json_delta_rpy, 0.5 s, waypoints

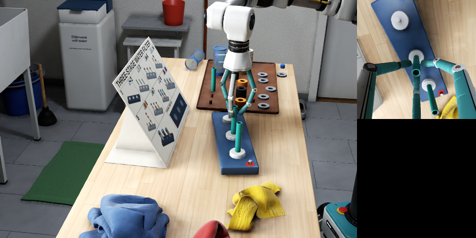R 596 70 939, 0 0 -100, -47 88 0, 22, tips 0 -18 200, 15 8 200, -15 9 200. Base. Camera 1021 1438 1642, -16 -88 -46, -98 18 0

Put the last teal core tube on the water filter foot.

{"arm": {"position": {"x": -5.1, "y": -76.0, "z": 61.4}, "rotation": {"roll": 0.0, "pitch": 0.1, "yaw": 0.0}, "grip": 0.17, "thumb": {"thumb_x": 0.0, "thumb_y": -3.1, "thumb_z": 0.0}, "index": {"index_x": 3.7, "index_y": 2.6, "index_z": 0.0}, "middle": {"middle_x": -3.8, "middle_y": 1.8, "middle_z": 0.0}}, "base": {"forward": 0.0, "left": -0.1, "turn_left": 0.0}}
